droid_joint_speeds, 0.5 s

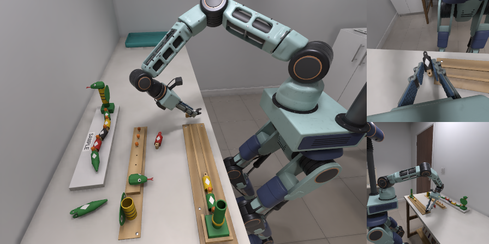R joints 42 67 50 90 -54 98 8, 383 -153 70, -66 -25 -71, -35 94 0, 26. Torso joints 346. Base. Camera 478 553 589, -7 -77 -63, -100 10 -1

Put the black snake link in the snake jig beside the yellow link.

[0.04, 0.02, -0.01, -0.10, 0.43, -0.07, 0.47, 0.83, 0.001, 0.000, 0.000, 0.000]
